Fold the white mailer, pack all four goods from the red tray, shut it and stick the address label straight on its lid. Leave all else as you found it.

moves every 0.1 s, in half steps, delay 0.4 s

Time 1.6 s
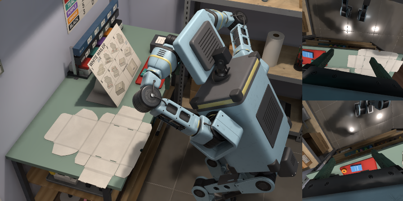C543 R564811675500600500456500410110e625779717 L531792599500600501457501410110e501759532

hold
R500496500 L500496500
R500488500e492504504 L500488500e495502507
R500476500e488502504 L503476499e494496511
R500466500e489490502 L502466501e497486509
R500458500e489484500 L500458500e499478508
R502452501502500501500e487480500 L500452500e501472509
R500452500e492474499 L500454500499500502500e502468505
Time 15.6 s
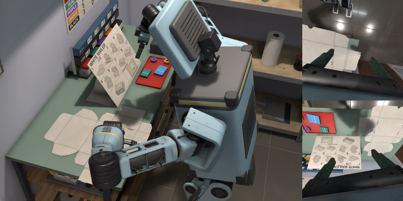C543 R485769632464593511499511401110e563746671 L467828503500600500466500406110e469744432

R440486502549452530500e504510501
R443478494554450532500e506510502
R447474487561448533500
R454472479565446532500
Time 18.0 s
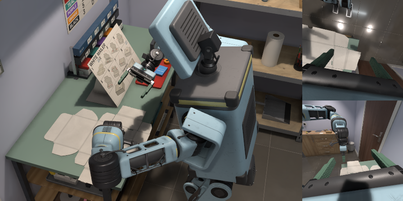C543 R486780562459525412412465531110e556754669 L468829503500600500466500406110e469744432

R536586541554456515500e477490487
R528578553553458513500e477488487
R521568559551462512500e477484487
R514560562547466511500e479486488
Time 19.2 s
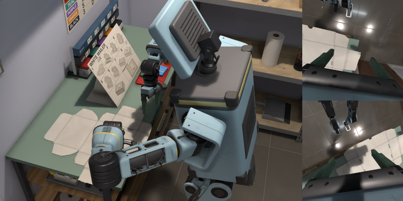C543 R505826588503597476453480414110e543746662 L467828503500600500466500406110e469744432

R495502519514494503500
R498502512508496501500
R500502506504498501500
hold
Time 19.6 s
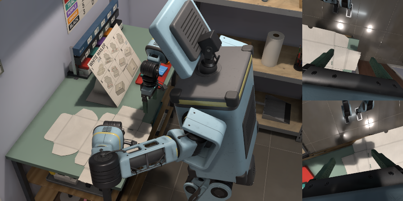C543 R503828597501600495464495407110e541744661 L468828503500600500466500406110e469744432

hold
hold
R500542500501500498460 L498544499500500500460
R502586501501500498460 L498588499500500500460
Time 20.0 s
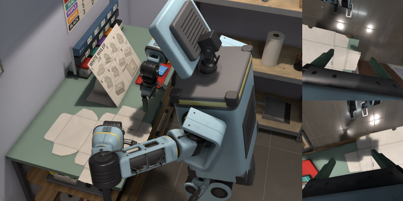C543 R503828600500600500466500406110e540743660 L467828503500600500466500406110e469744432

R502606501500500500460 L500606500500500500460
R500596500499500502460 L500596500501498503460e493564514
R502572501500500500460 L501572498501498503460e497552509
R503542499500500500460 L502544501502500501460e497530508
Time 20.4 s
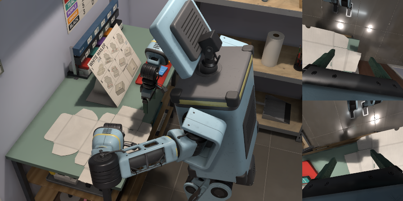C543 R503835600501600500466501406097e539745660 L467835503500600500466500406097e468745433

R500518500499500502460 L500520500500502500460
R500506500500500500468 L500506500500500500468
L500500500
hold
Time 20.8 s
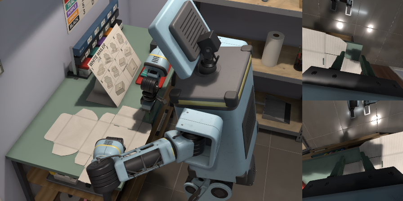C543 R503854600501600500466501406032e535759657 L467854503500600500466500406032e466759437

R498502499 L500504500
R493514495 L504514508
R488526491 L506526513
R492526493 L505526510
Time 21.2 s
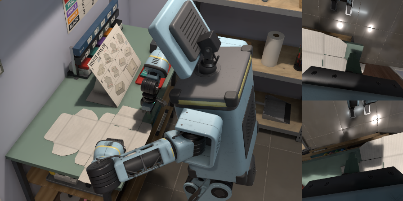C543 R503855600501600500466501406000e535760657 L467855503500600500466500406000e466759437

R497516497 L501518504
R501508498 L500510500
hold
hold
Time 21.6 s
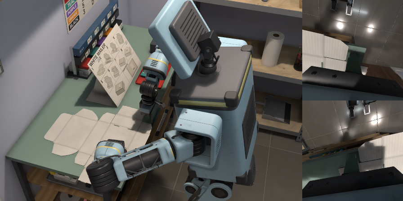C543 R501858598501600500466500406000e534762655 L468858505500600500466500406000e465761440

R497504490 L504504508
R495502483498500499500 L506502513
R493496483493500502500 L507496515507502498500
R496486492488500504500 L505488510512502496500
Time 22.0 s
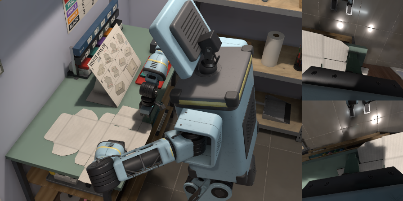C543 R501859598500600501466501406000e533763655 L468859505500600500467500406000e465762441

R496472494480500508500 L502474507519500494500
R495464490475500510500 L502464511524500492500
R493462483473500509500 L507460517527500491500
R493460478473500509500 L508460520527500491500
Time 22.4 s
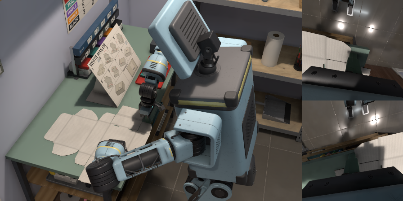C543 R500858596499600497466497406000e534763655 L469859506501600504466504406000e465762440

R496462488483500507500e525482518 L504464512517500493500
R501474503 L499474497
R505506517 L493504483
R509540522 L492540476
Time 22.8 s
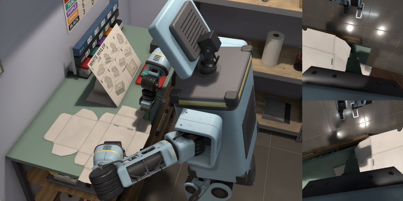C543 R499851594493598481466480408000e541761660 L470852508506598519467520408000e469760432

R512554526 L492556476e503518497
R510550525 L492552476e502514501
R505532515 L495530485
hold
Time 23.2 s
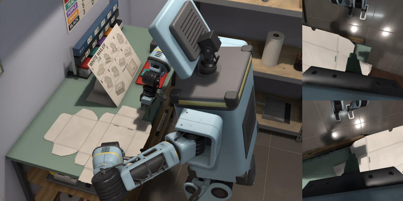C543 R500850596491597476467474409000e545759663 L469850507508597524467526409000e472759427

R502502501
L500500500
hold
hold
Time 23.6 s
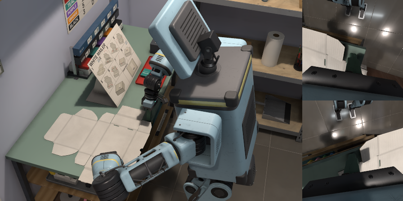C543 R501858599491597476467474409000e547764664 L468858503509597524467526409000e472762427

R495500492503498499500 L504502512497500501500
R489500483505498498500 L509502522495498502500
R489500479497500501500 L508500524504498499500
R490496480483500507500 L507496522517500493500
R492486476473500509500 L511486523527500491500
R489472471468500512500 L513474530532502488500
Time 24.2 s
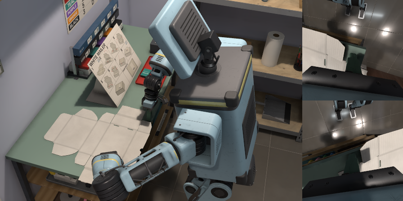C543 R501858598492597477467476409000e545764662 L468859505508597523467524409000e471763430

R485464459471500511500 L517466540529502489500
R482466449478500509500 L520466552522502493500
R482474451487500506500e482500491 L516474550512500496500
R481476453492500504500e473496486 L517476548510500497500
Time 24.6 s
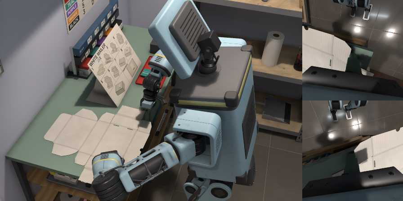C543 R499856595488593465468463413000e550765665 L470856509512593535470537412000e474763425

R484484456e468500482 L516484544
R485492459 L515492541500500500500
R485502459503502499500 L515502541496500501500
R485508459505502498500 L515508541493500502500e473504550
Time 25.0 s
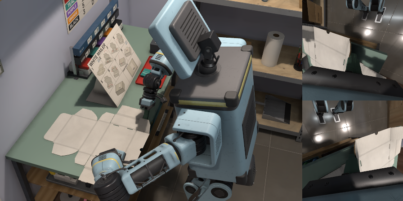C543 R495849585483586453471450419000e547765663 L473850519516586548471550418000e472763427

R486518463508500496500 L514518539492500504500
R488526468510500497500 L511526534492500504500
R492528474510500497500 L508526524492500504500
R496526482507500498500 L505524517492500504500
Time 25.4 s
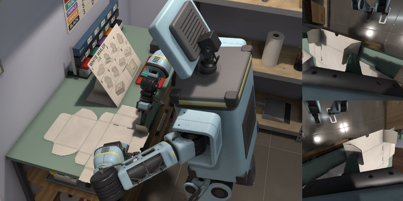C543 R492848575483587453470450418000e539767658 L477849528517587547471550418000e467765436

R497522490504500499500 L505522510
R498520493 L504522508
R499514497 L503516503
R500504500 L501504498
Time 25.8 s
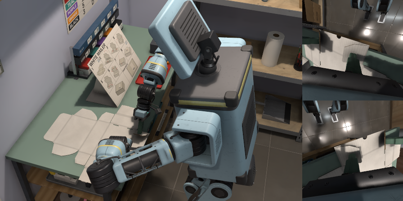C543 R490854569486590459469457415000e532771652 L479854534514590541470544415000e464768445

R505474517 L495474483
R512444536501500498500e522452533 L486444461498500499500
R519446560508500496500e531442539 L477446439490500503500
R525472577515500493500e536454534 L470472423483500505500
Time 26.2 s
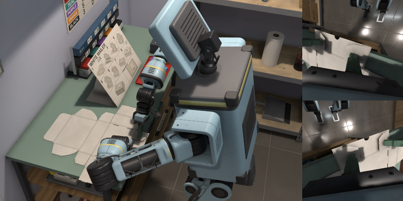C543 R489856568485591461469458415000e531772650 L479857535513591540470543415000e464770447

R515488588520498492500e532464529 L456488422481500506500
R498496593522498493500e524468521 L442494430478500507500
R483504589522500493500e511476510 L430502441478500507500
R466504588520500492500 L417502453478500507500
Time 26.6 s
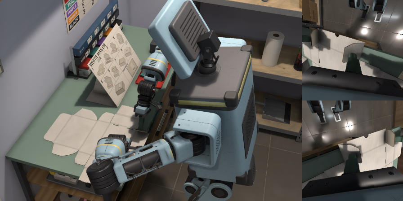C543 R492848576487592463469460414000e535764656 L476848528513592538469540413000e466763439

R461506586520500490500 L413504458478500507500
R459508585522500491500 L414506461478500507500
R461510584522500493500 L418508457480500508500e487490523
R472516583519500494500 L423516453480500508500
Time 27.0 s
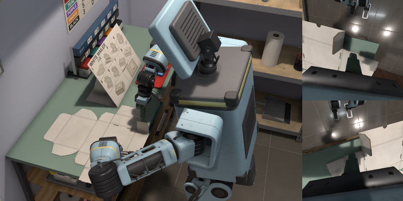C543 R492847595492597477467476409000e541757661 L465847513508597524468525409000e468757433

R492534580515500495500 L444532444485500505500
R508546571510500497500 L463544442490500503500
R511532540 L483534460495500502500
R504510512502500501500 L494510487
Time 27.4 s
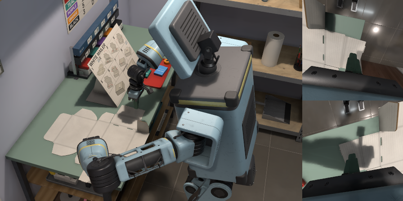C543 R483849616499600494466494406000e538756659 L444849502502600506467507406000e466755437

R499500502502500501500
L500500500
R500502500 L500502500
R496512499 L505512504
